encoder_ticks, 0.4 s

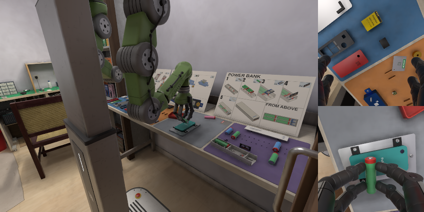R joints -7 -22 13 125 114 155 133, 315 -169 68, 0 0 -100, 98 -21 0, 12, tips 18 -14 146, 18 14 146, -18 14 146, -18 -14 146. L joints 24 -28 73 67 121 147 -119, 411 344 137, 0 0 -100, 81 -59 0, 126, tips 18 74 147, 18 -74 147, -18 -74 147, -18 74 147. Torso joints 814. Base. Camera -280 -604 409, 65 68 -34, 71 -70 -6
1970,1794,2196,3467,3343,3814,3556,12,18,-14,146,18,14,146,-18,14,146,-18,-14,146,2320,1728,2880,2814,3421,3721,690,126,18,74,147,18,-74,147,-18,-74,147,-18,74,147,814,0,0,2048

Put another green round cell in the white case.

2073,1758,2244,3446,3362,3790,3286,0,18,-6,143,18,2,141,-18,1,141,-18,-1,141,2321,1728,2879,2814,3421,3721,690,126,18,74,147,18,-74,147,-18,-74,147,-18,74,147,814,0,0,2048
